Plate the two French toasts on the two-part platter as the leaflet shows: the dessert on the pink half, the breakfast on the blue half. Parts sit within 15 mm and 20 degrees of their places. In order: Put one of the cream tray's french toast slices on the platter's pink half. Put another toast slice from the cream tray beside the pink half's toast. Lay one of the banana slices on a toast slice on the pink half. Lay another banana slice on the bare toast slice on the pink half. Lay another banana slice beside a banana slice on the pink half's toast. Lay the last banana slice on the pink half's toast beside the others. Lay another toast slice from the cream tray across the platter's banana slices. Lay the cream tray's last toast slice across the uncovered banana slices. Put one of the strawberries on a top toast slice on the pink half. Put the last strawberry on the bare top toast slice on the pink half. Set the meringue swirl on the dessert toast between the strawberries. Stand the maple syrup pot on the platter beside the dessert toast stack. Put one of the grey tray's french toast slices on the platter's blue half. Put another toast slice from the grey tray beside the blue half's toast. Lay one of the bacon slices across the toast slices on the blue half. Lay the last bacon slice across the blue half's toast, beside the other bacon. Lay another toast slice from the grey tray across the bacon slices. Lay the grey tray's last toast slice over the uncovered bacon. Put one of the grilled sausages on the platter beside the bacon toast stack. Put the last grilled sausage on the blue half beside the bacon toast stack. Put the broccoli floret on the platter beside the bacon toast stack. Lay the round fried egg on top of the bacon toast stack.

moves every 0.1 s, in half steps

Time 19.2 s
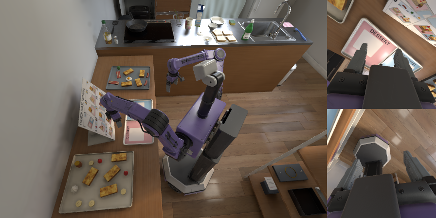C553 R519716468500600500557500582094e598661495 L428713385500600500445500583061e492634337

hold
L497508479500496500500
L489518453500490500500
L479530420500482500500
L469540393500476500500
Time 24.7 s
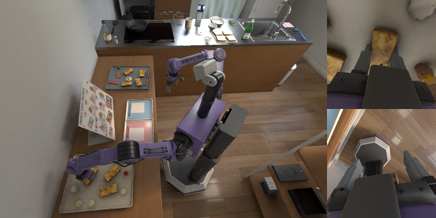C553 R519716468500600500557500582094e598661495 L390756312500600500407500536043e463660315

hold
L500500500500500500508
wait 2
L500484500
L503466501
L507440508500502500500
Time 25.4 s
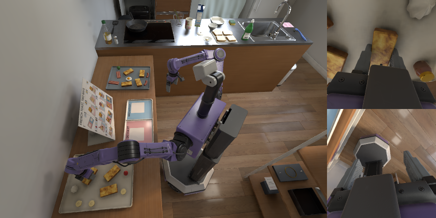C553 R519716468500600500557500582094e598661495 L390753312500600500407500537043e463659315

L517426518500508500500e536458498
L541432543500520500500e549446502
L568448570500534500500e559438506
L585470587500544500500e563438510
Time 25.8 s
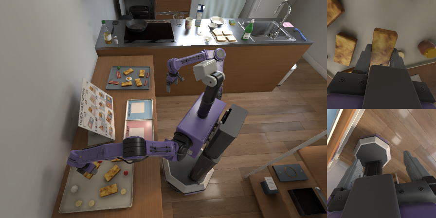C553 R519716468500600500557500582094e598661495 L397743319499600500412499548043e470651315

L592484597500548500500e560444512
L596494599499548498500e555452512
L597498601501548497500
L599500600501548497500
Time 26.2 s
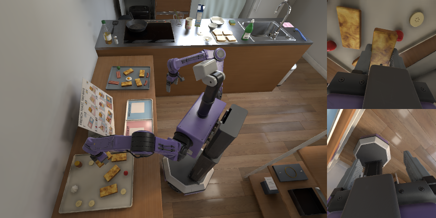C553 R519716468500600500557500582094e598661495 L412742335499600500428500569043e480642318

L597502601502550499500
L598502603500550500500e546470529
L598502603500550500500e549466553
L597502601501550497500e554464578
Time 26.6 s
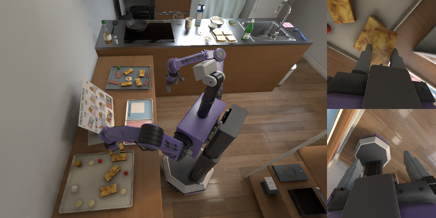C553 R519716468500600500557500582094e598661495 L427742351499600500450500586043e488637322

L597502601501550497500e561466599
L597502601501548497500e575470619
L596502599502548499500e591480639
L592502592502544499500e607496655
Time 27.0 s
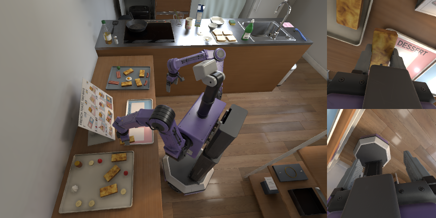C553 R519716468500600500557500582094e598661495 L443742368500600500475500597043e499632340

L582506582502540499500e612516659
L562516564502532499500e579520614
L542524545502522499500e536516558
L522524527502514499500e504506516
